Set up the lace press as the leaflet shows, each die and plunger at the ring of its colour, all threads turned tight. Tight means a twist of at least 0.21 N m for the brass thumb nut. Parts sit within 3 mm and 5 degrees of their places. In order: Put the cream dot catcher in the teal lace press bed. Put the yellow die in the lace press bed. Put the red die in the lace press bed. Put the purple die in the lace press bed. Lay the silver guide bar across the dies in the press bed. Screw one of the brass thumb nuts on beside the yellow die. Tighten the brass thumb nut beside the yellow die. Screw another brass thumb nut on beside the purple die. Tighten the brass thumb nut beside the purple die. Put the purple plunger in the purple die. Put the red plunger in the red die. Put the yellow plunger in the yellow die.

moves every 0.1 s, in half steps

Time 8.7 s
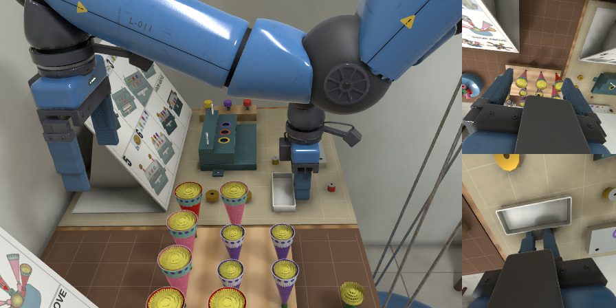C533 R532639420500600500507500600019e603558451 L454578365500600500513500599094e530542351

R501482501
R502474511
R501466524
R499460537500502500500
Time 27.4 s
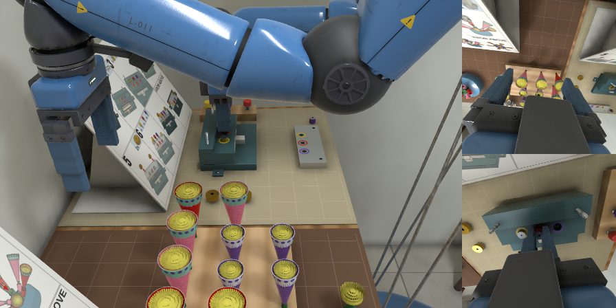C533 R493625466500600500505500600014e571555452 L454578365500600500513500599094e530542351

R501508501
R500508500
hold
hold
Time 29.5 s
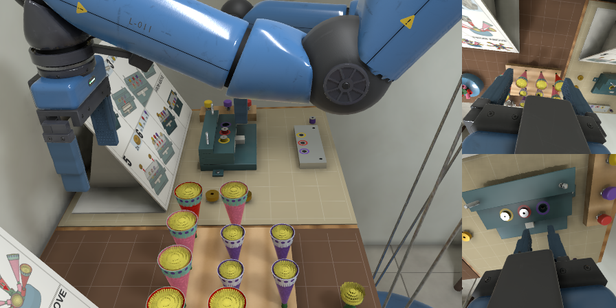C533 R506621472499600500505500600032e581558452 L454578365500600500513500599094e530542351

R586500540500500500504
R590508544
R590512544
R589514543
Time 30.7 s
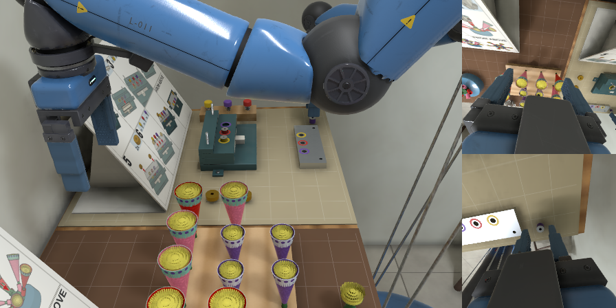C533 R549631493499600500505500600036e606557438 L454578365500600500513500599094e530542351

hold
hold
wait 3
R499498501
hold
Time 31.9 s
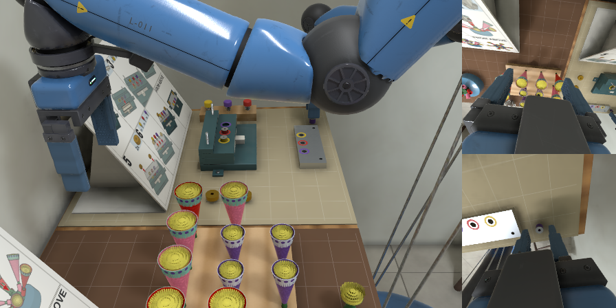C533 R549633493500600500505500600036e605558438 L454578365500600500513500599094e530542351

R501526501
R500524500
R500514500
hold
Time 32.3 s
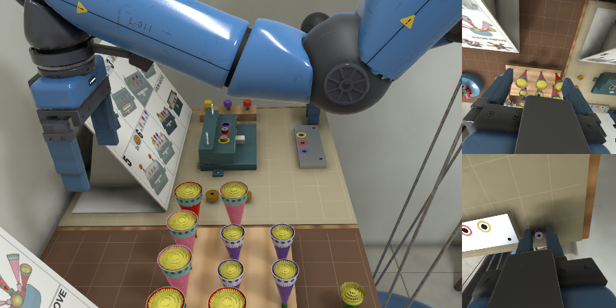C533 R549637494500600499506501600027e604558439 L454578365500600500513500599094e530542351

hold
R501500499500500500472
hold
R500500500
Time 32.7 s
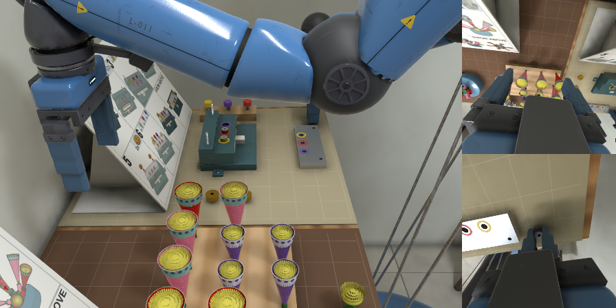C533 R549637493500600499506501600014e604558439 L454578365500600500513500599094e530542351

hold
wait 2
R493490498
R485480495
R472472490
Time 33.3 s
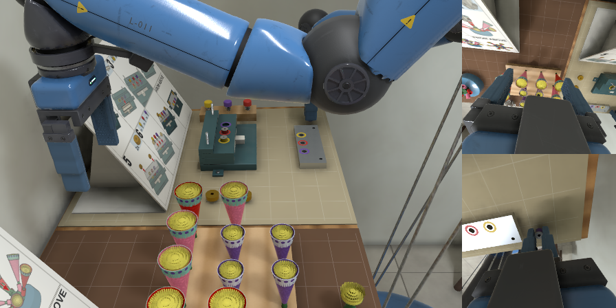C533 R548635493500600500506500600014e604558440 L454578365500600500513500599094e530542351

R458466487
R441462481
R427460475
R413464471
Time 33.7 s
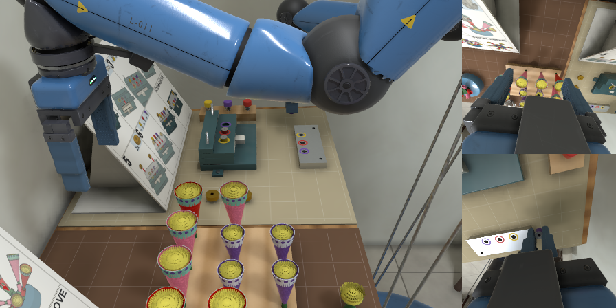C533 R533626488500600500506500600014e601558444 L454578365500600500513500599094e530542351

R405474468
R401480467
R399486468
R406494470
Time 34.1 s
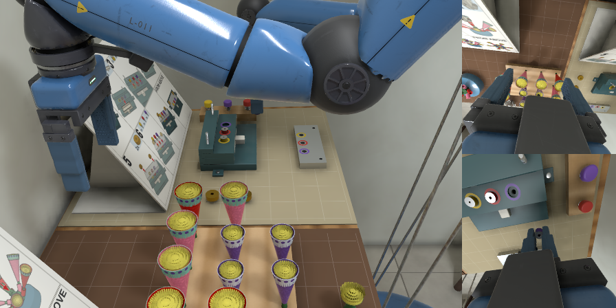C533 R511622481501600500506500600014e587558452 L454578365500600500513500599094e530542351

R416500471
R432504476
R447506484
R465506489
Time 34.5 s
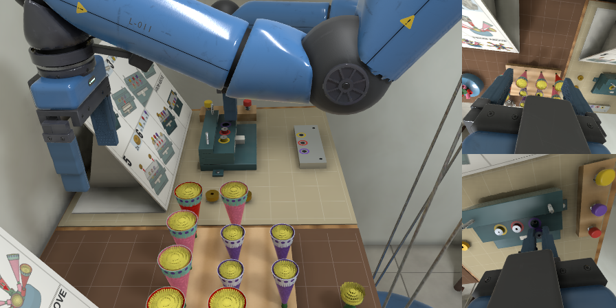C533 R496623477500600500506500600014e573556455 L454578365500600500513500599094e530542351

R479506492
R490504495
hold
R501500501
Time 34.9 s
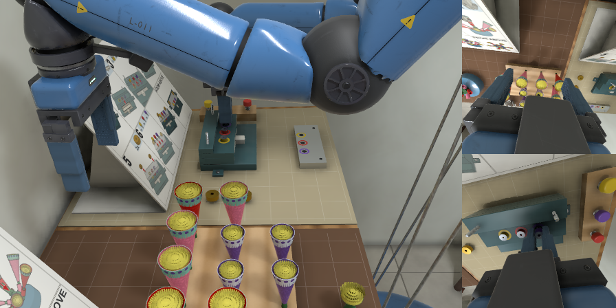C533 R494624476500600499506501600014e571555455 L454578365500600500513500599094e530542351

R501500501
hold
hold
R499502499
R497506497501498501500
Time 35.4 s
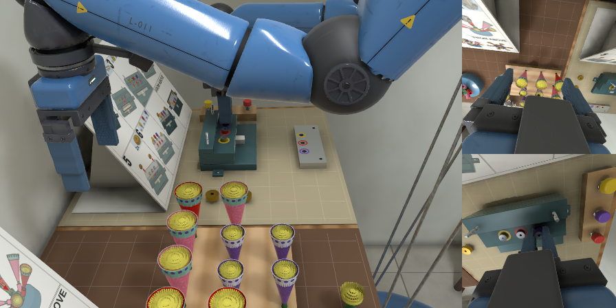C533 R494625476500600500506500600014e571555455 L454578365500600500513500599094e530542351

R497508497
R499508499
R500504500
hold
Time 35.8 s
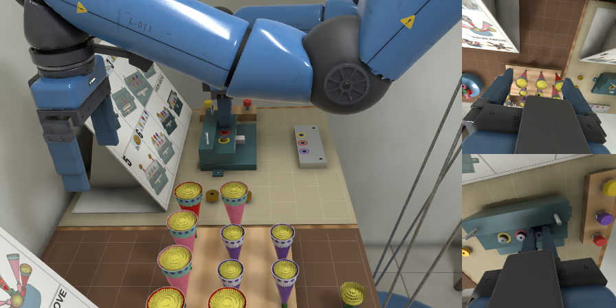C533 R494626475499600500505500600014e571555455 L454578365500600500513500599094e530542351

hold
hold
R500502500
R500506500
hold
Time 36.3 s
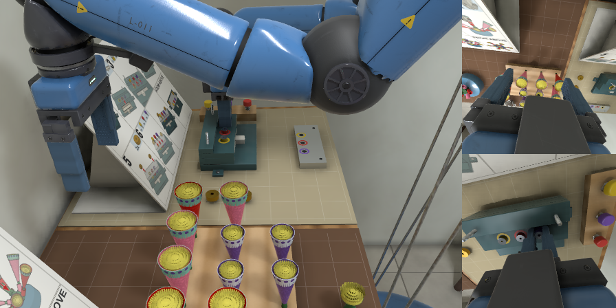C533 R494627476499600500505500600014e570555455 L454578365500600500513500599094e530542351

hold
hold
hold
R501502499
hold
hold
R501502499499500499511
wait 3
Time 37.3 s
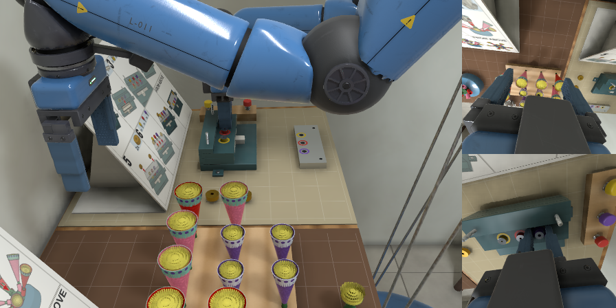C533 R494627475500600500505500600025e570555455 L454578365500600500513500599094e530542351

R501496501
R503488500500502500500
R511482498500510500500
R524480494500524500500
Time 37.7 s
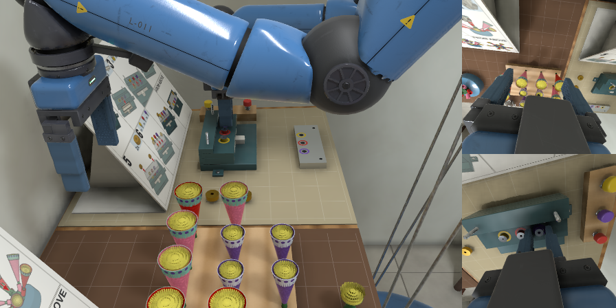C533 R495625475500600500508500600025e572555455 L454578365500600500513500599094e530542351

R540482490500538500517
R556482486501550499500
R571488483501564499540
R586500478500578500500
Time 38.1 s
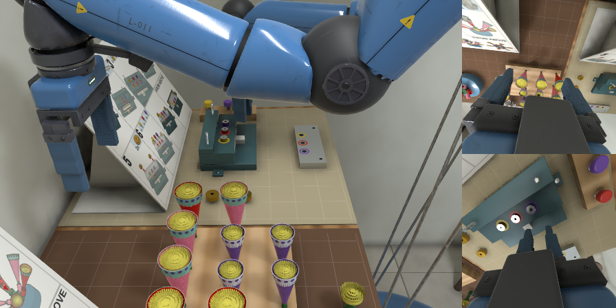C533 R507621472500600500545500589025e584558451 L454578365500600500513500599094e530542351

R596508474500586500540
R597514475500588500540
R591520478500584500527
R583524478500578500500
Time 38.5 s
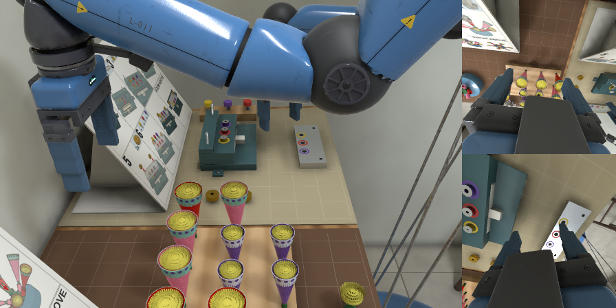C533 R528624467500600500590500543080e605558446 L454578365500600500513500599094e530542351

R570524481500568500500
R556522486500554500500
R540520490500540500500
R526516492500526500500
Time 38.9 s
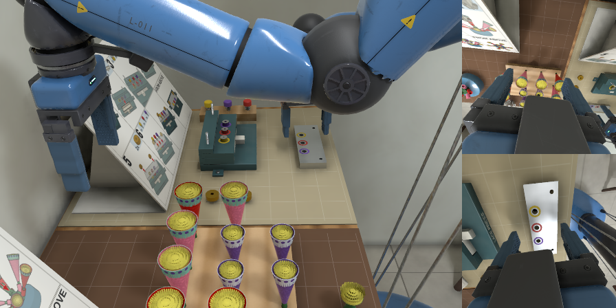C533 R541629463500600501600500501079e616556442 L454578365500600500513500599094e530542351

R513512496500514500500
hold
hold
hold
hold
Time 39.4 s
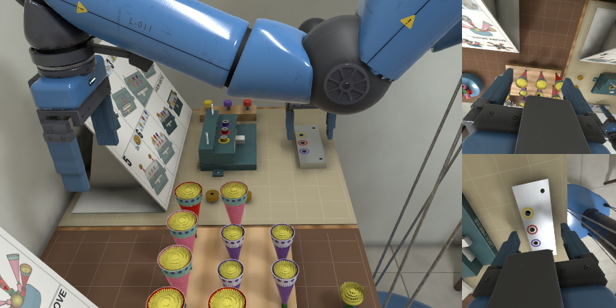C533 R542631463500600501600500495079e618556442 L454578365500600500513500599094e530542351

R501514501499500499496
R503528503499500499492
R501532501
R500530500
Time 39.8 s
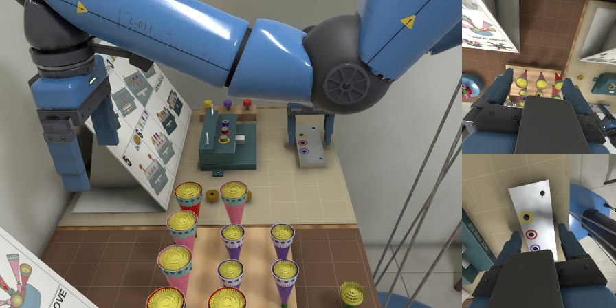C533 R542636463501600500600499495071e616556442 L454578365500600500513500599094e530542351

R500516500
R500504500
hold
R500500500500500500460
R500498500500500500460
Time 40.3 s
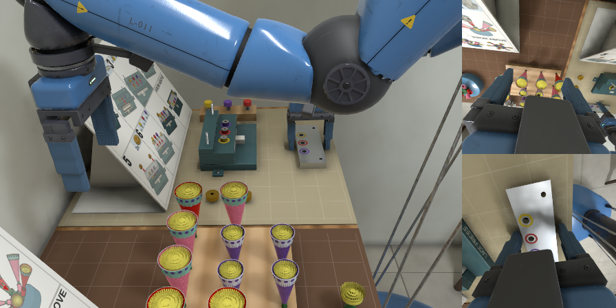C533 R542638463501600500600499495071e616556442 L454578365500600500513500599094e530542351

R500498500500500500460
hold
hold
R501500501500500500460
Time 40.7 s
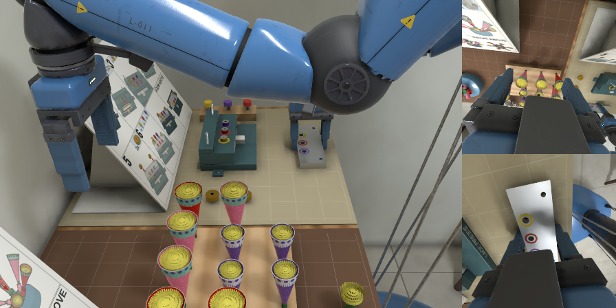C533 R542638463501600500600499495058e616556442 L454578365500600500513500599094e530542351

R500500500500500503490
R500500500500500503490
R500500500500500500490
hold
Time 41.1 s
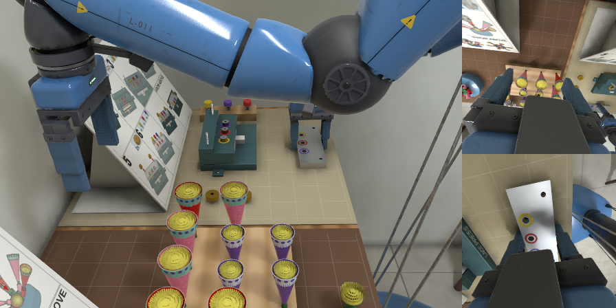C533 R542638463500600500600500495058e616556442 L454578365500600500513500599094e530542351

hold
hold
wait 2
R499494501500494500500
R497488500500486500500
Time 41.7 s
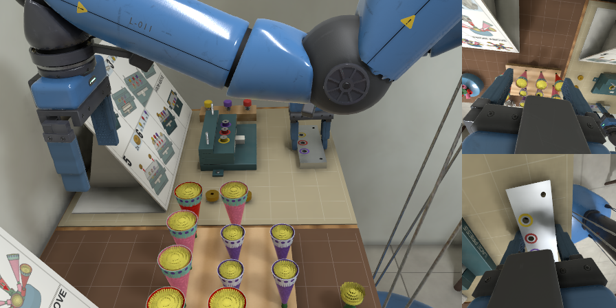C533 R542638463501600500600499497058e616556442 L454578365500600500513500599094e530542351

R492478500499476501500
R487472501500466500500
R480466502501456501500
R476462501500448500500
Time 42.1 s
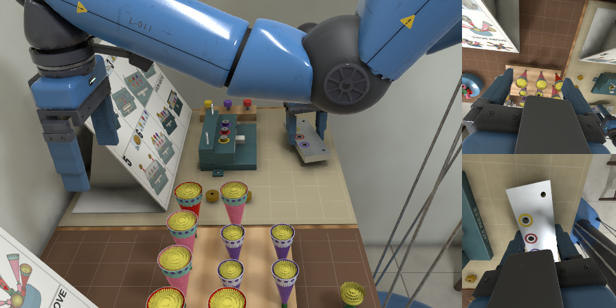C533 R539632463500600500597500522058e615556443 L454578365500600500513500599094e530542351

R472464502500444500500
R467466503500440500500
R466468502500438500500
R465470500500438500500
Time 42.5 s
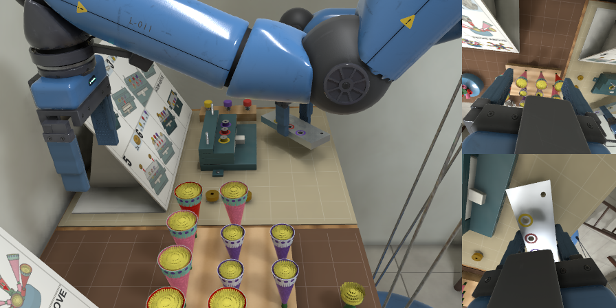C533 R532625464500600500577500564058e610557444 L454578365500600500513500599094e530542351

R463470501500438500500
R465470503500438500500
R465472503500438500500
R462474503500438500500
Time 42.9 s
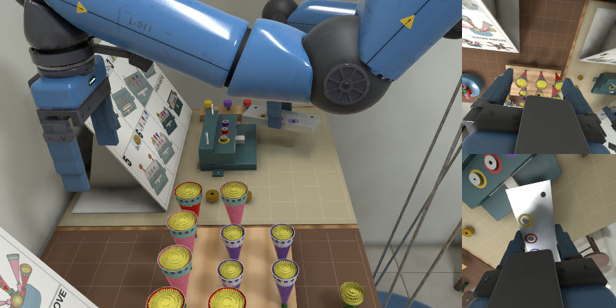C533 R524619465500600500539500592058e602558447 L454578365500600500513500599094e530542351

R462474503500440500500
R462474503500440500500
R460474501500438500500
R460474501500438500500
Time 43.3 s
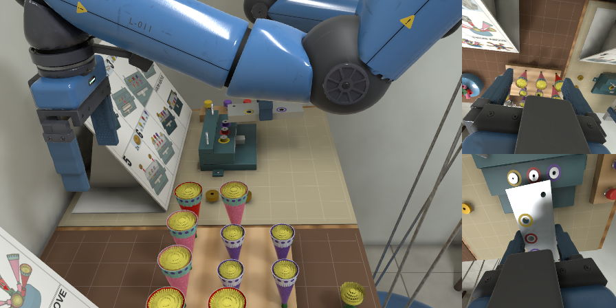C533 R515614465501600500492500600058e593559448 L454578365500600500513500599094e530542351

R462476503499438501500
R462478503499438501500
R459478503501438501500
R457480501501438501500
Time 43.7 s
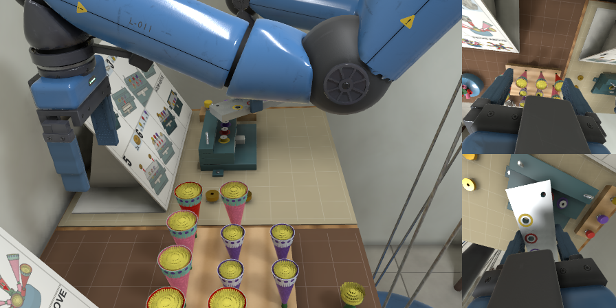C533 R506610466500600500446500584058e585558450 L454578365500600500513500599094e530542351

R457484501500438500500
R459488503500438500500
R459494503500438500500
R462500503500440500500
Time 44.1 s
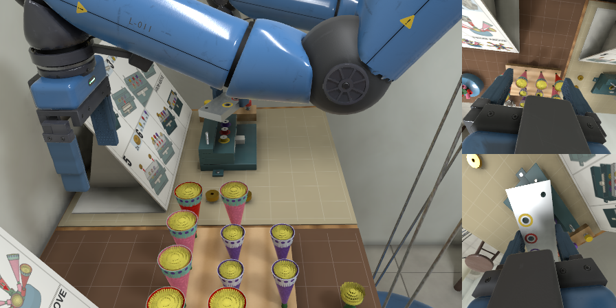C533 R497608466501600500413501549058e575556452 L454578365500600500513500599094e530542351

R467508503501446501500
R474516502500452503500
R483518499499462501500
R487518501500472500500
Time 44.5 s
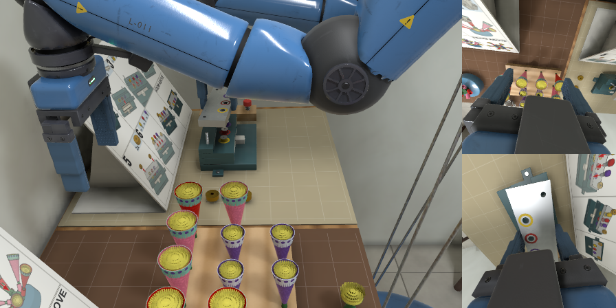C533 R491612467500600499401500515058e570555453 L454578365500600500513500599094e530542351

R494514500500482500500
R500510500501492501500
R501504501501498501500
R501498499500498500500
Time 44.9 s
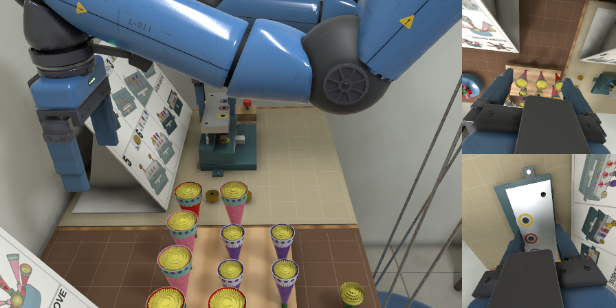C533 R490615467500600500400500506058e569555453 L454578365500600500513500599094e530542351

R501496499
hold
R500498500
R499500499
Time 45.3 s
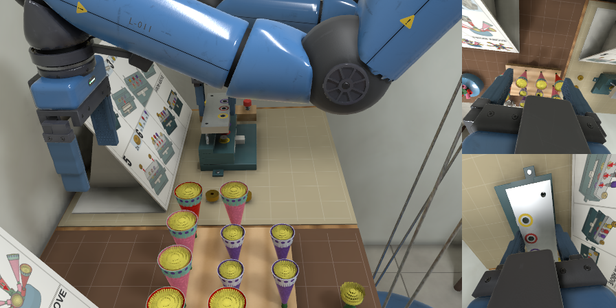C533 R490615467500600500400500505058e569555453 L454578365500600500513500599094e530542351

R497502497
R499504499
R500504500
R500504500
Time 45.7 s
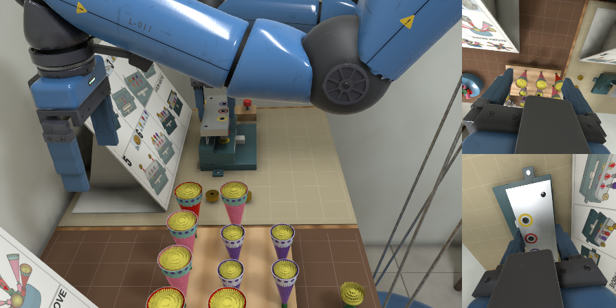C533 R490617467500600500400500505058e568554453 L454578365500600500513500599094e530542351

R500504500
hold
R501498499
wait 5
R500494500
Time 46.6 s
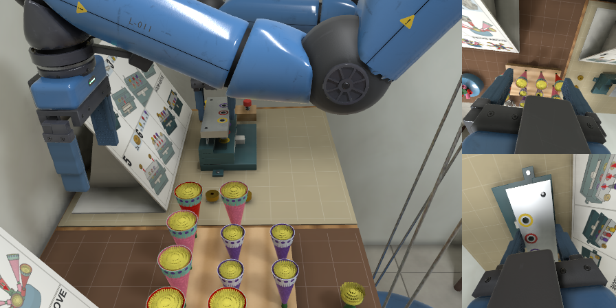C533 R490617467500600500400500505058e568554453 L454578365500600500513500599094e530542351

hold
hold
hold
R501504499
R501512499
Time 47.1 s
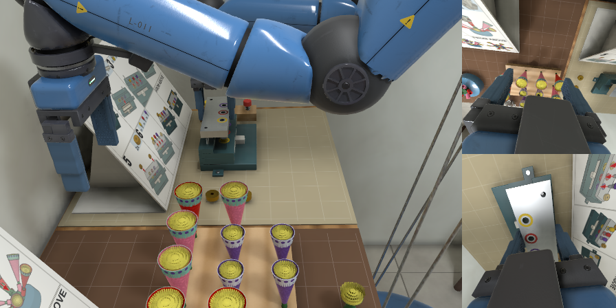C533 R490618467500600500400500505058e568554453 L454578365500600500513500599094e530542351

R501516499
R500516500
R500516500
R501514501
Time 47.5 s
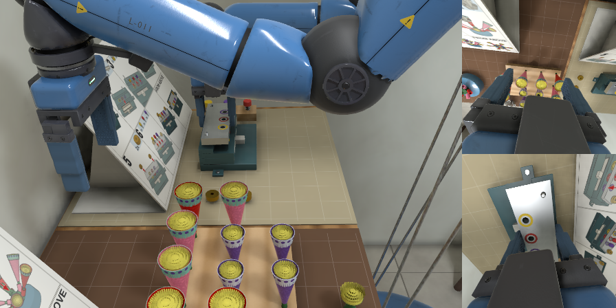C533 R490622467500600500400500505058e568554453 L454578365500600500513500599094e530542351

hold
R501498499
hold
hold
R500500500500500500512
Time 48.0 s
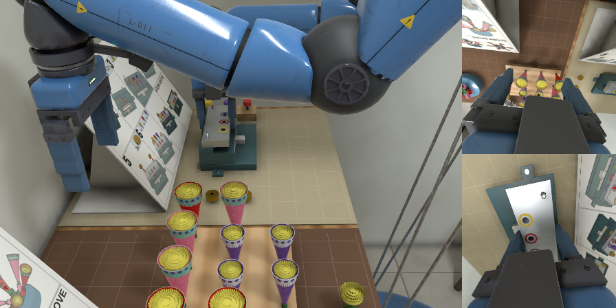C533 R490623467500600500400500505058e568554453 L454578365500600500513500599094e530542351

hold
hold
hold
R500498500
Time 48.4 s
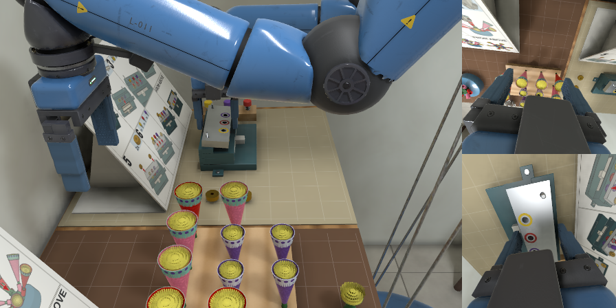C533 R490623467500600500400500505070e568554453 L454578365500600500513500599094e530542351

R501488499500498500500
R502478496500496500500
R502468485500490500500
R500462470500484500491
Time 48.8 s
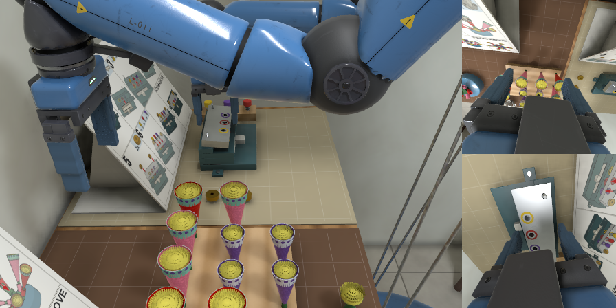C533 R490619465500600500400500501070e569555452 L454578365500600500513500599094e530542351

R497462453500478500500
R497468438500472500482
R496484422500468500500
R495500409499466499484
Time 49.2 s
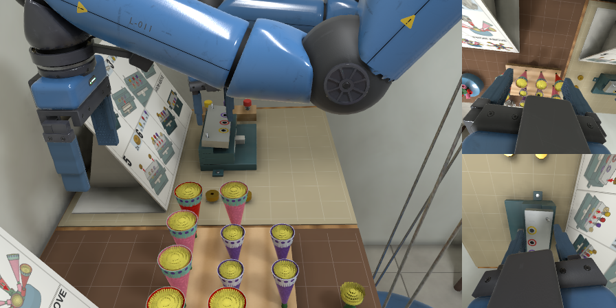C533 R489612452500600500402500481052e569555449 L454578365500600500513500599094e530542351

R495520404499464499500
R495538404500464500500
R495548415499466501500
R496554428499470501500
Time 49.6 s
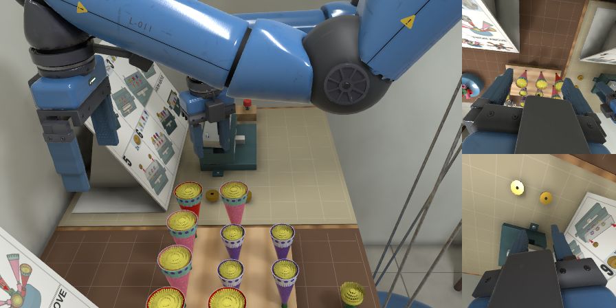C533 R487620431500600500411500455045e566554443 L454578365500600500513500599094e530542351

R498550442499474501500
R497542456499480501500
R498532472500486500500
R499522484500492500500
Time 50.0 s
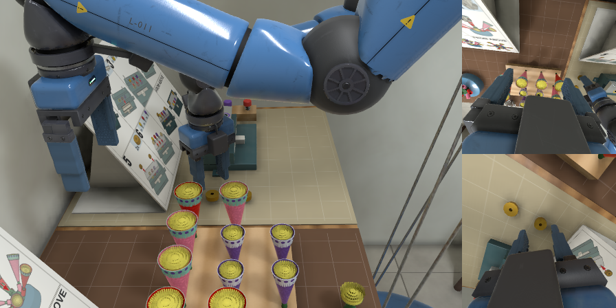C533 R487630421500600500419500441045e562552440 L454578365500600500513500599094e530542351

R500512494
hold
hold
hold
hold
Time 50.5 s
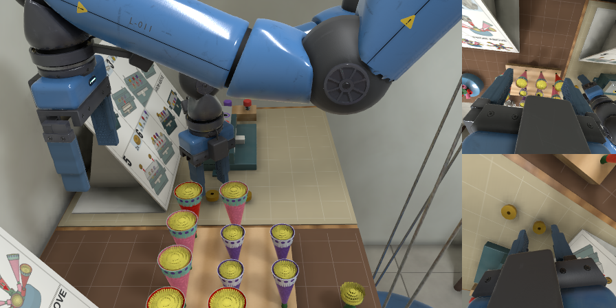C533 R487631420500600500420500440045e562552439 L454578365500600500513500599094e530542351

R500512500500506500496
R501526499500514500492
R501530499500516500500
R499526499499514501500
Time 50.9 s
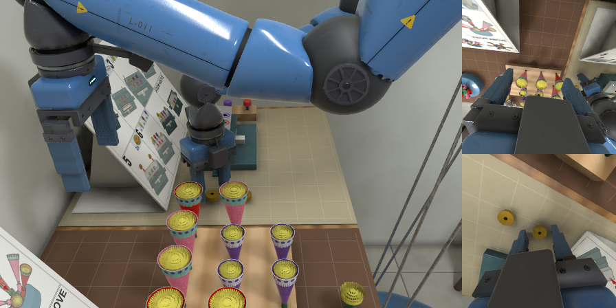C533 R487636420500600500415500447039e560551439 L454578365500600500513500599094e530542351

R500516500
R501504501500502500500
hold
R500500500500500500462
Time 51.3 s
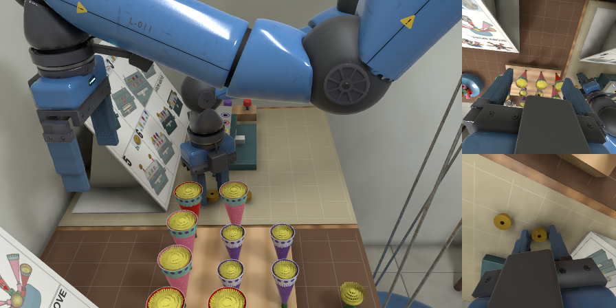C533 R487638420500600500413500450037e559551439 L454578365500600500513500599094e530542351

hold
hold
hold
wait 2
R500490503500496500500
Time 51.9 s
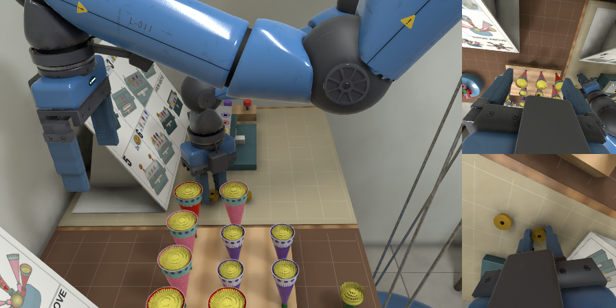C533 R487638420500600500413500450026e559551439 L454578365500600500513500599094e530542351

R500478511500490500500
R499464520500482500500
R498452527500474500500
R496440539500464500500
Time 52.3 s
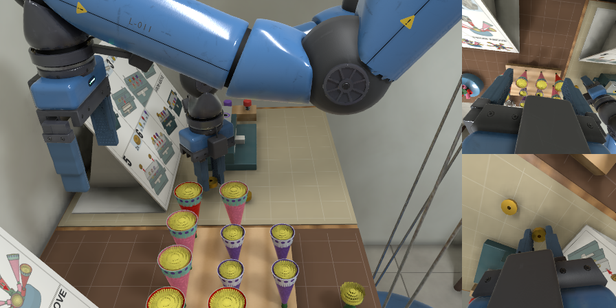C533 R486630424500600500421499439026e562552441 L454578365500600500513500599094e530542351

R497434552500458500500
R495432562500454500500
R495438568501450499500
R493456566501452499500
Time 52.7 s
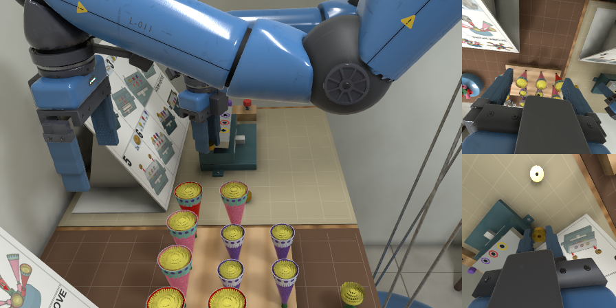C533 R486616437500600499447499415026e565554445 L454578365500600500513500599094e530542351

R495474559501458499500
R495488548500464500500
R497498538500472500500
R498508524501482501500
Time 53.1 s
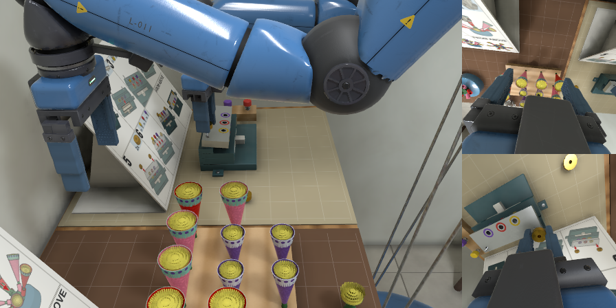C533 R485613448500600499473499404026e565553448 L454578365500600500513500599094e530542351

R500514511501490501500
R501512504500494500500
hold
hold
